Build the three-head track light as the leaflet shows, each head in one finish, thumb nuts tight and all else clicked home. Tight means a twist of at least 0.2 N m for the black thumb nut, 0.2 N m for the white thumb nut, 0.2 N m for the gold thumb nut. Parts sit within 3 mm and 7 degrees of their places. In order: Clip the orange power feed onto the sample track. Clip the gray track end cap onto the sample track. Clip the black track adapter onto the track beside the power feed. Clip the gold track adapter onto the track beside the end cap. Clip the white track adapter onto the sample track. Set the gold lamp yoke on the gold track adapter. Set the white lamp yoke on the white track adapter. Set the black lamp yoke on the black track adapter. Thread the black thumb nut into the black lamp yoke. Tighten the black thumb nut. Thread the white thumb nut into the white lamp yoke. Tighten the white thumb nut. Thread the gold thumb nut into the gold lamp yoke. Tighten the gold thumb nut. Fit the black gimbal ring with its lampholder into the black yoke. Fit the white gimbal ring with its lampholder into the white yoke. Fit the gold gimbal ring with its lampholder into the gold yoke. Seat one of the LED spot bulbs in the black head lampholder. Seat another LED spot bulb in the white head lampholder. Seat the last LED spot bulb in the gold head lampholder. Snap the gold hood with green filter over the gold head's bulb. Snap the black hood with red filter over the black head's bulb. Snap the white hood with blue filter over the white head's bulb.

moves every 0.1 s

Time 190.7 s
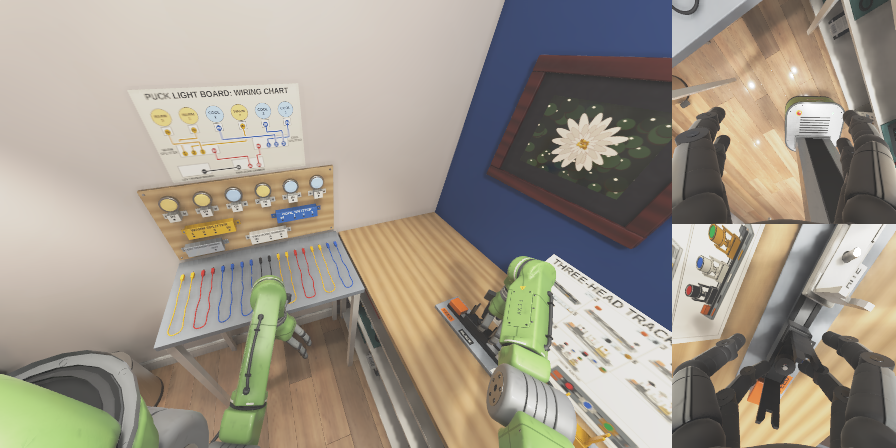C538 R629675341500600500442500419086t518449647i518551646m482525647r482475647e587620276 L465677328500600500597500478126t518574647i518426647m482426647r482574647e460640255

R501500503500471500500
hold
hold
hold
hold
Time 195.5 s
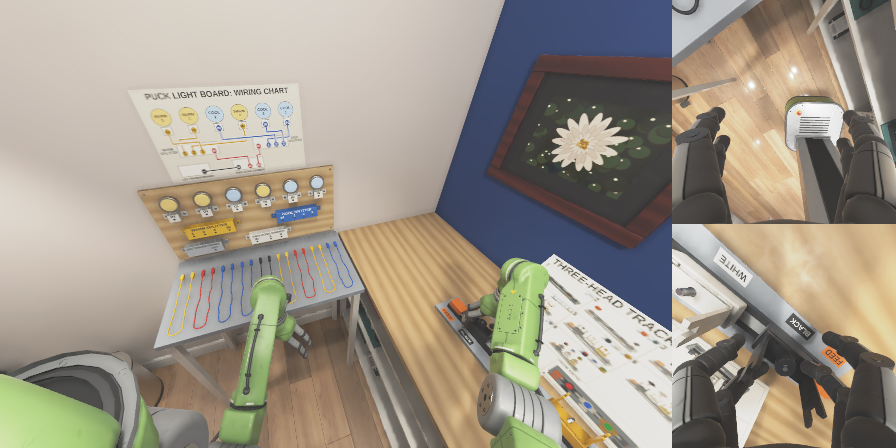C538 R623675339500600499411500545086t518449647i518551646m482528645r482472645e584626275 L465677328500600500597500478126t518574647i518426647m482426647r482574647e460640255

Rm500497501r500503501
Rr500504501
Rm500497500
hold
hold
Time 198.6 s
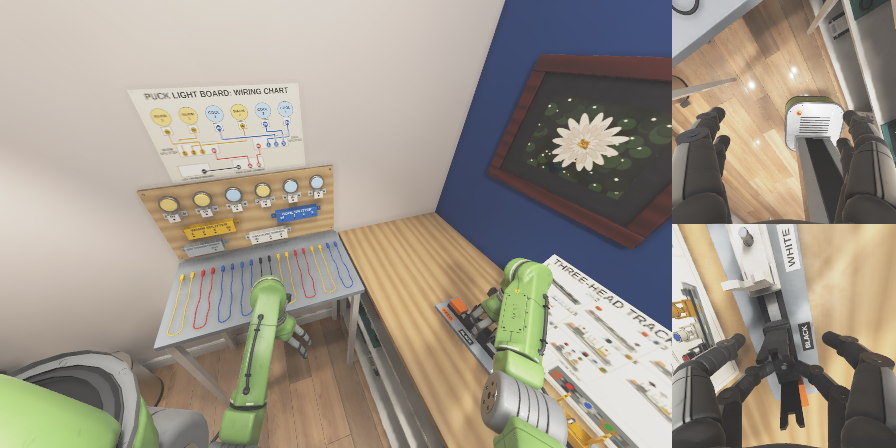C538 R625675339500600499400500492086t518449647i518551646m482517645r482482646e585624274 L465677328500600500597500478126t518574647i518426647m482426647r482574647e460639255

R494499497500534500500
R494499499500533500500
R495499500500531500500
R497499500500520500500
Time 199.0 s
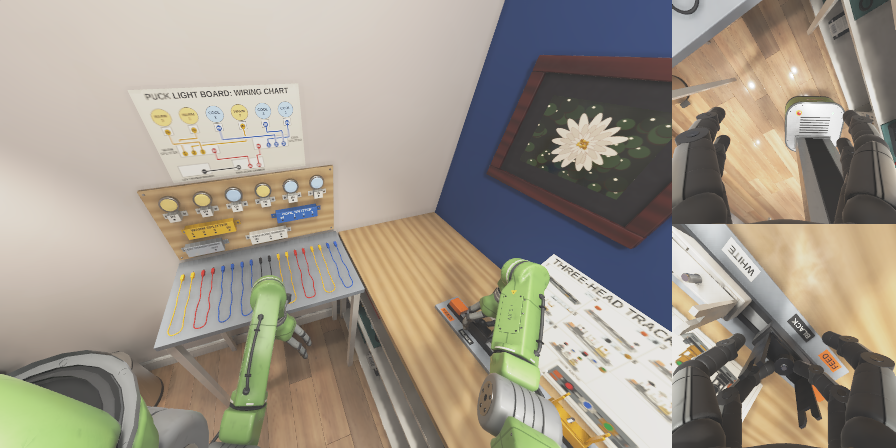C538 R623675339500600500408500539086t518449647i518551646m482518645r482482646e584626274 L465677328500600500597500478126t518574647i518426647m482426647r482574647e460640255

R498499499500508500500
hold
hold
Rm500505500r500495500
Rm500511499r500489499
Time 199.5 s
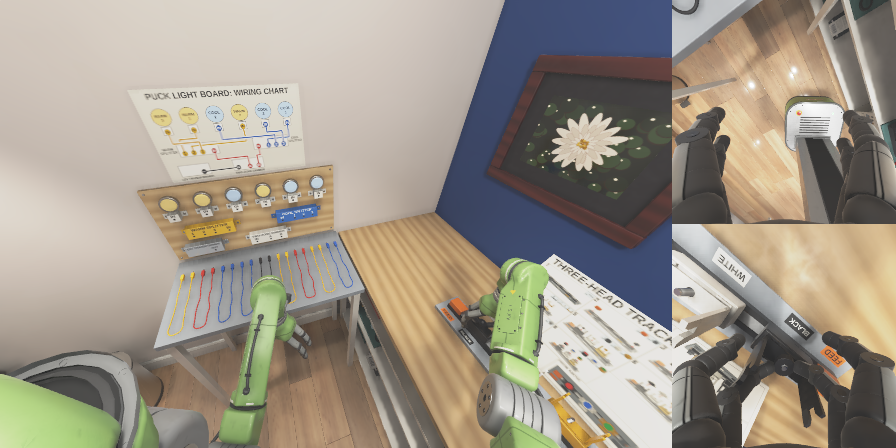C538 R623675339500600500411500545086t518449647i518551646m482518645r482481645e584626274 L465677328500600500597500478126t518574647i518426647m482426647r482574647e460640255

Rr500490499
Rm500508500r500492500
Rm500501501r500500501
Rm500497502r500503502
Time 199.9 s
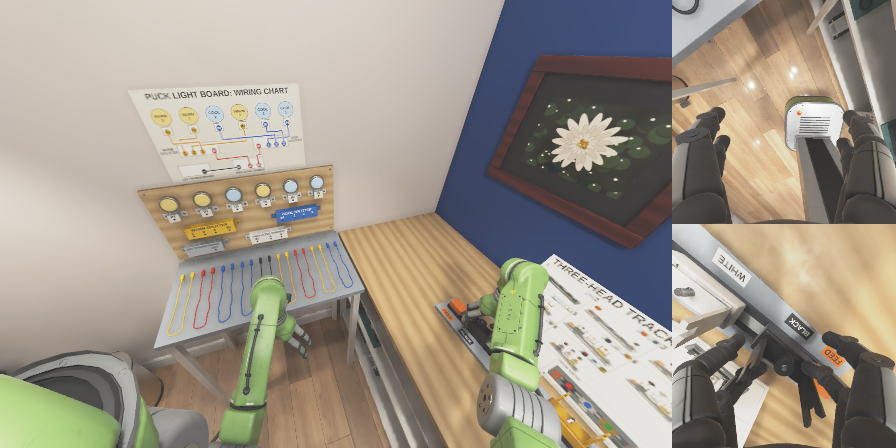C538 R623675339500600499411500545086t518449647i518551646m482528645r482471645e584626274 L465677328500600500597500478126t518574647i518426647m482426647r482574647e460640255

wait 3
Rr500501500
hold
hold
R499489499t500508500i500494500m500499500r500501500
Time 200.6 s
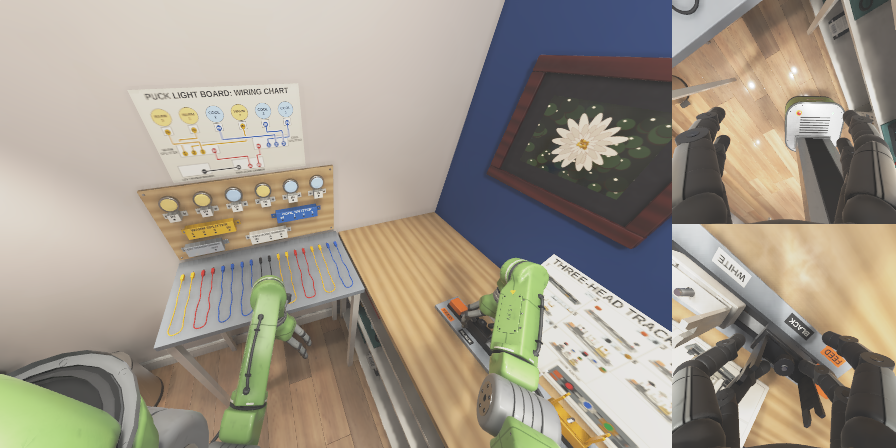C538 R623675339500600499411500545086t518449647i518551646m482525646r482475647e584626274 L465677328500600500597500478126t518574647i518426647m482426647r482574647e460640255

R499478499t500514500i500488500
R500467499t500513500i500488500r500501500
R500462497t500512500i500488500
R501463492500501500500t500512500i500488500
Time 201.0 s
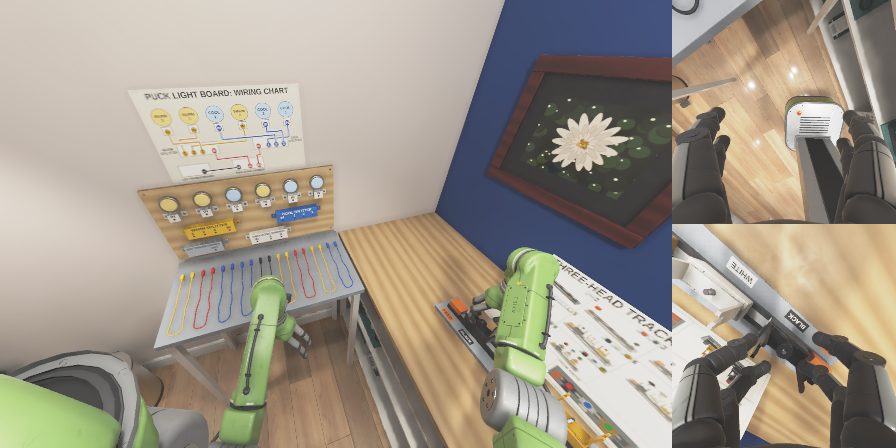C538 R623663339500600500411500545058t518465647i518538646m482524646r482476647e585621275 L465677328500600500597500478126t518574647i518426647m482426647r482574647e460640255

R503470484500503500500t500512500i500488500
R507482470499504501500t500506500i500489500
R511491457499504501500t500504500i500495500
R512497449499505500500i500499500r500501500
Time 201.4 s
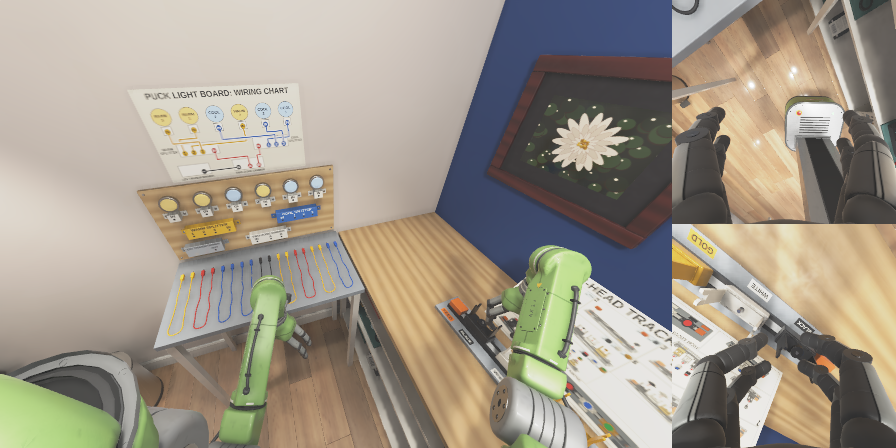C538 R626654328500600500413500549034t518475647i518526647m482524646r482476647e584618268 L465677328500600500597500478126t518574647i518426647m482426647r482574647e460639255

R513499446499506500500t500505499i500496499m500494499r500507499
R513500445499506500500t500501500i500498500m500500501r500500501
R513500445499506501500t500499500r500498500
R513500445499507500500r500497500
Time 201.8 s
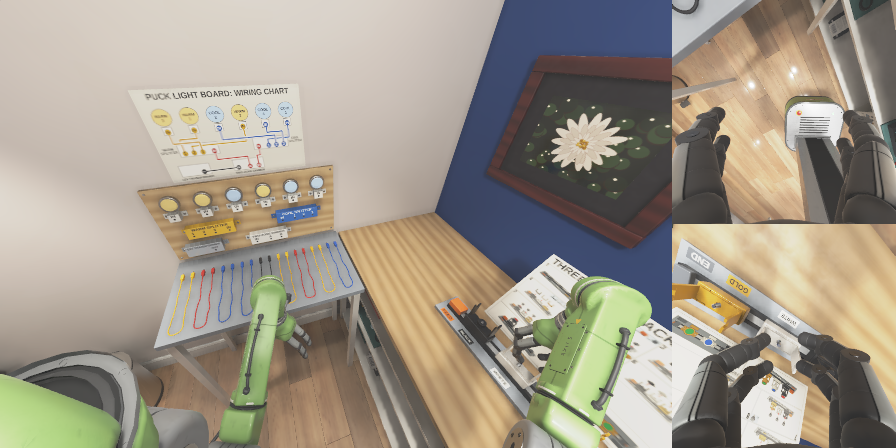C538 R631654306500600501417499556030t518478647i518524646m482523647r482478647e581620254 L465677329500600500597500478126t518574647i518426647m482426647r482574647e460640256

R513500445499507500500m500501500
R513501445499507500500
R513500445499507500500
R513500445498508500500
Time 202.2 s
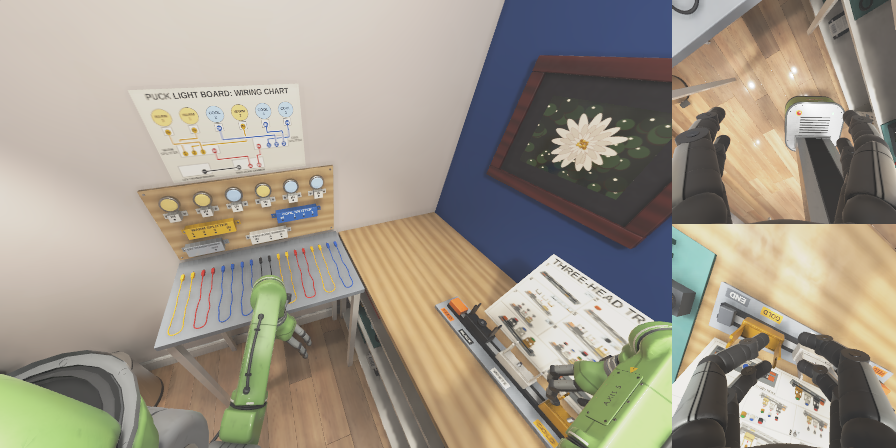C538 R637654283500600501424499565031t518476647i518524646m482524647r482477646e577620243 L465677329500600500597500478126t518574647i518426647m482426647r482574647e460640256

R513500445498508501500
R513501445499508501500
R513502444499507500500
R513505445499507499500
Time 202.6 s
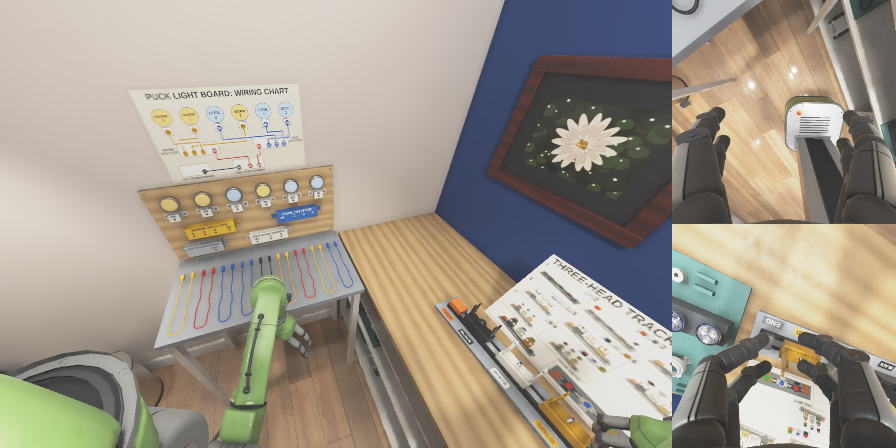C538 R643654261499600500431499573031t518476647i518524646m482524647r482477646e575619236 L466677329500600500597500478126t518574647i518426647m482426647r482574647e460640256

R513509446499507500500
R512514447499508500500
R512516447499507500500
R512517448499507500500
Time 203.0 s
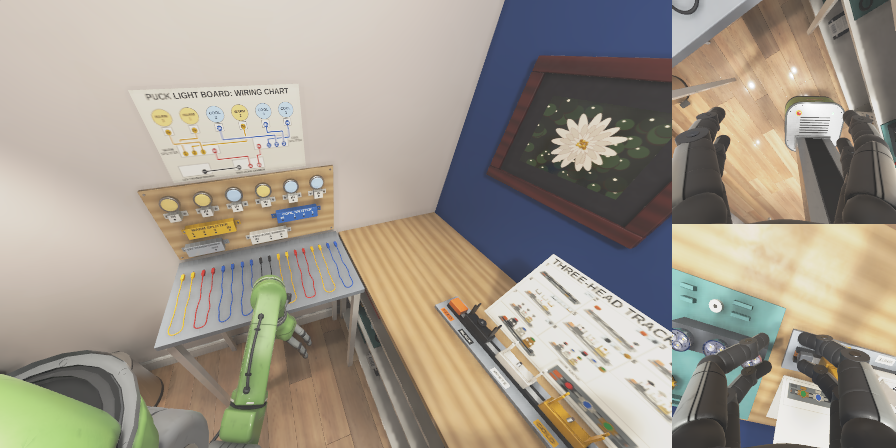C538 R648660239499600500439499579031t518476647i518524646m482524647r482477646e576622231 L466677329500600500597500478126t518574647i518426647m482426647r482574647e460640256

R512517448499507500500
R512517448499506499500
R512518449499505499500
R510519454499505499500
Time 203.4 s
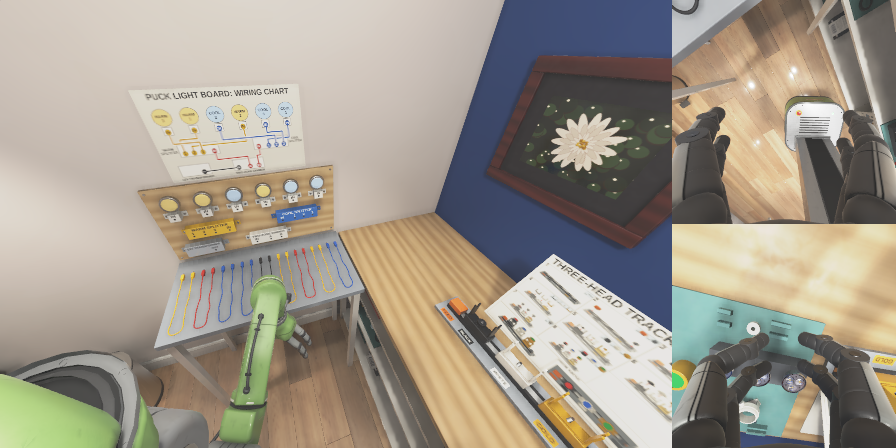C538 R653667218499600500446499584031t518476647i518524646m482524647r482477646e581627226 L465677329500600500597500478126t518574647i518426647m482426647r482574647e460640256

R509520460499505499500
R506524473
R503527485499502499500
R500525494
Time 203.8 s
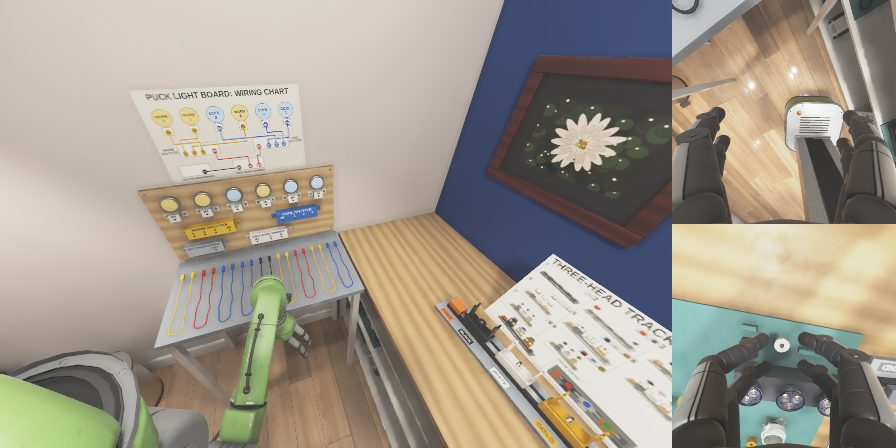C538 R656677206499600500451499587031t518476647i518524646m482524647r482477646e583631223 L465677329500600500597500478126t518574647i518426647m482426647r482574647e460640256

R500519498
R499511500
Re497481500
hold
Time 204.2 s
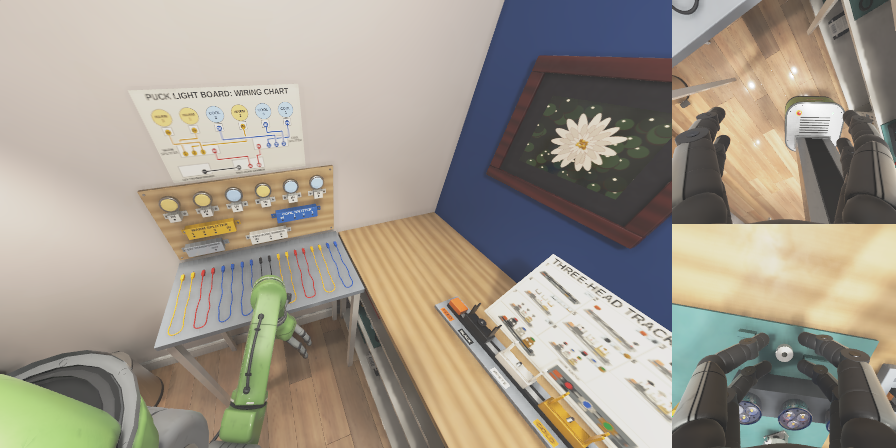C538 R656683206500600500451500587031t518476647i518524646m482524647r482477646e583634223 L465677329500600500597500478126t518574647i518426647m482426647r482574647e460640256

Re498478500
hold
hold
R499505500501500500500
R499511500
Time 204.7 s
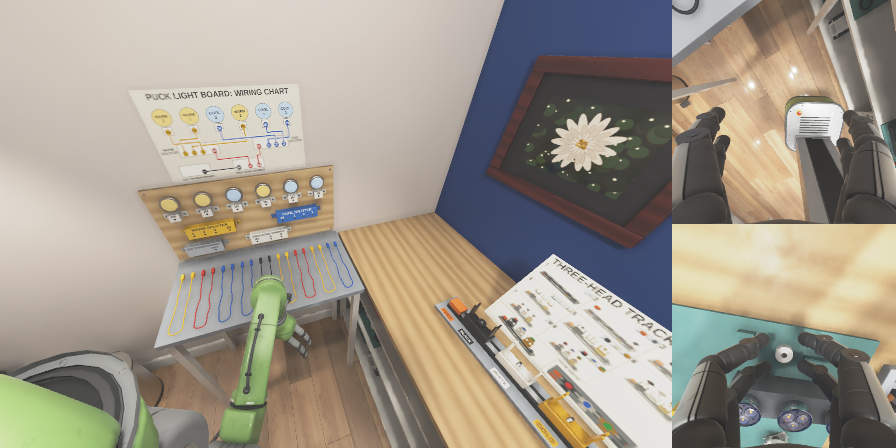C538 R656684206500600500451500587031t518476647i518524646m482524647r482477646e583634223 L465677329500600500597500478126t518574647i518426647m482426647r482574647e460640256

R499515499
R500515499
R499512499
R499507500
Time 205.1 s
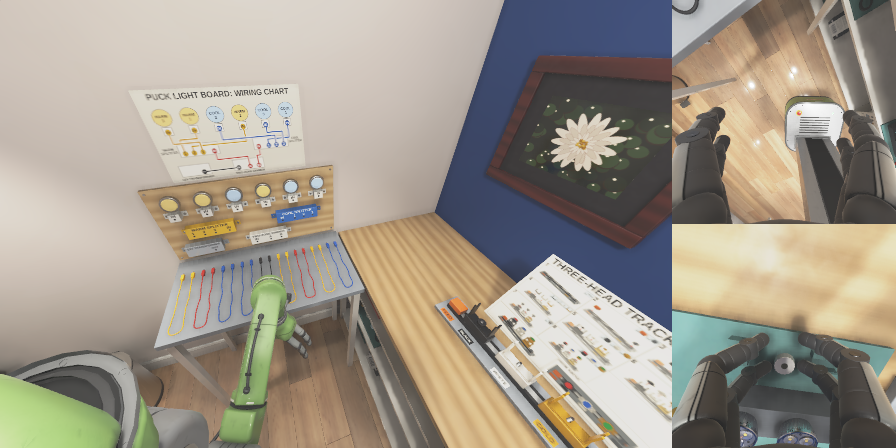C538 R656690206499600500451499587031t518476647i518524646m482524647r482477646e582636223 L465677329500600500597500478126t518574647i518426647m482426647r482574647e460640256

hold
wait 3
Rt500499500i500501500m500497501r500503501
hold
Rm500497500
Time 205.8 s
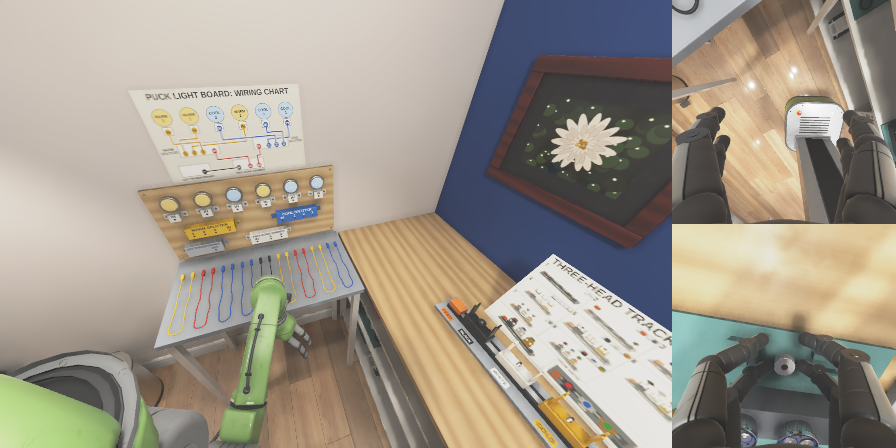C538 R656690206500600500451500587032t518476647i518524647m482522647r482478647e582637223 L465677329500600500597500478126t518574647i518426647m482426647r482574647e460640256

Rm500495500r500504500
Rm500495499r500505499
Rm500495499r500505499
Rm500494499r500505499
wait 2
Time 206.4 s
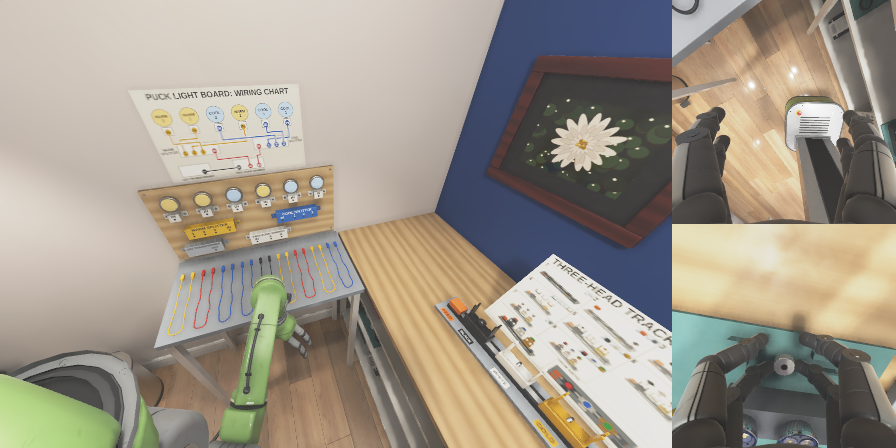C538 R656690206500600500451500587033t518475647i518525647m482519648r482481647e582637223 L465677329500600500597500478126t518574647i518426647m482426647r482574647e460640256

R499488499
R499477499
R499472500
R499473500
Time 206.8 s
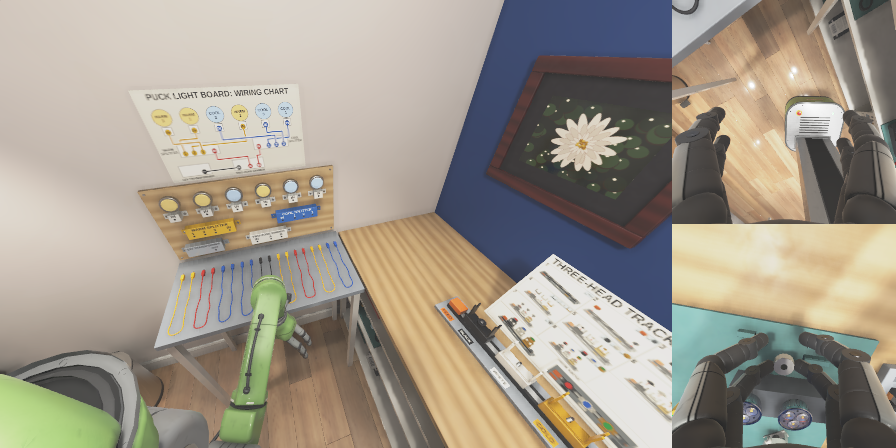C538 R656682206500600500451500587033t518475647i518525647m482518648r482481648e583634223 L465677329500600500597500478126t518574647i518426647m482426647r482574647e460640256

R499472500
R499474499
R499483499
hold
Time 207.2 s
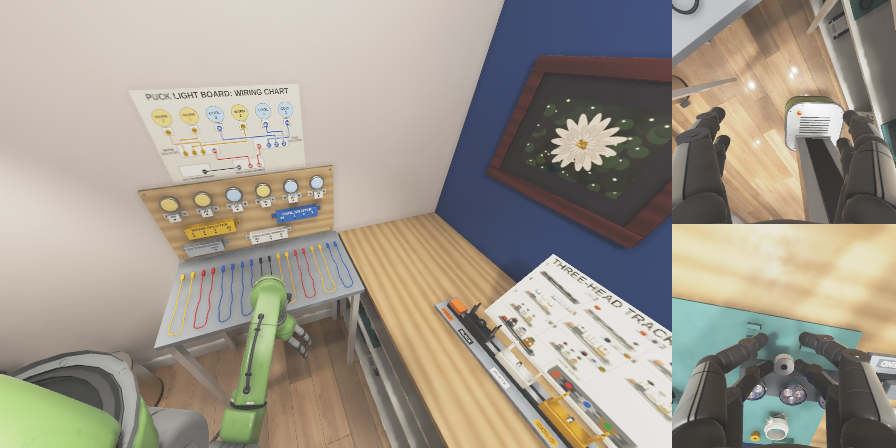C538 R656673206500600500451500587033t518475647i518525647m482518648r482481648e584630222 L466677329500600500597500478126t518574647i518426647m482426647r482574647e460640256

hold
hold
Rt500490501i500507501
hold
Rt500490501i500507501
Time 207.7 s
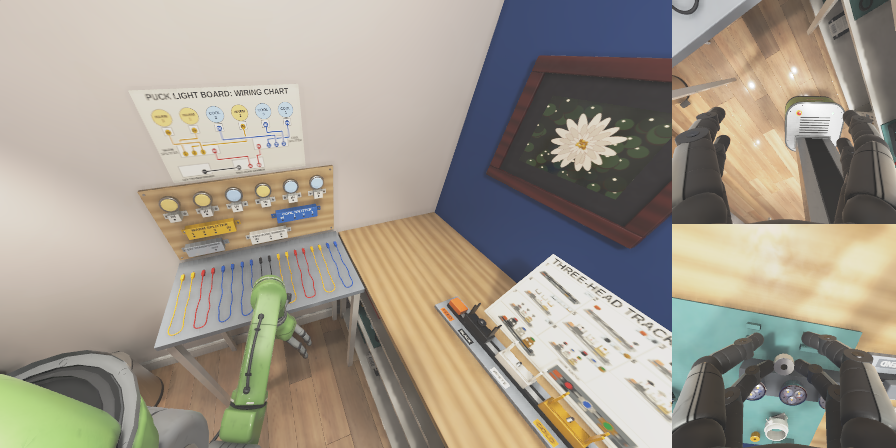C538 R656673206500600500451500587045t518468648i518529647m482518648r482481648e584630222 L465677329500600500597500478126t518574647i518426647m482426647r482574647e460640256

Rt500490501i500507501
Rt500490500i500507501
Rt500492500i500507501
Rt500493499i500506500
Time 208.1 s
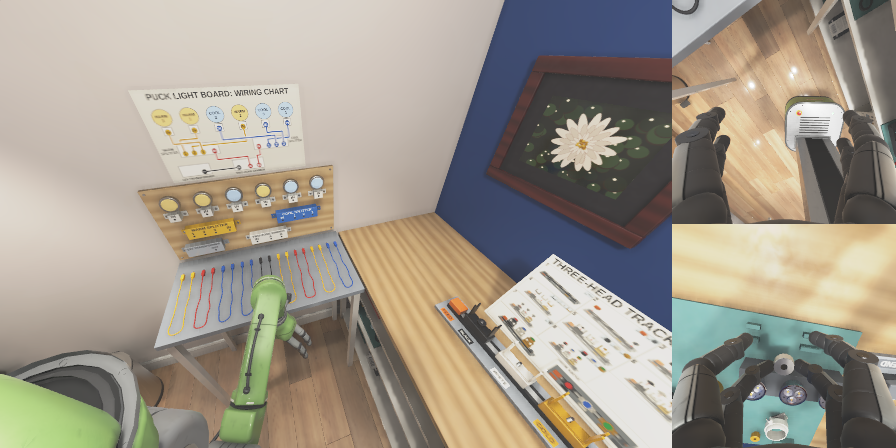C538 R656673206500600500451500587065t518456648i518537649m482518648r482481648e584630222 L465677329500600500597500478126t518574647i518426647m482426647r482574647e460640256

hold
hold
hold
R498494508500496500500
